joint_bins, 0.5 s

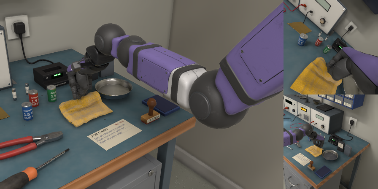R joints 7 28 69 -10 -58 3, 652 -36 894, 3 1 -100, 100 2 3, 0, tips 16 48 118, 22 56 121, 4 55 122, -13 53 120, -28 54 107. Torso joints 361. Camera -22 379 1331, 62 -62 -48, -68 -73 7

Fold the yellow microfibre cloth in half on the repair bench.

127 127 130 131 127 126 0 128 129 128 128 127 127 128 127 128 128 127 128 128 127 128 128
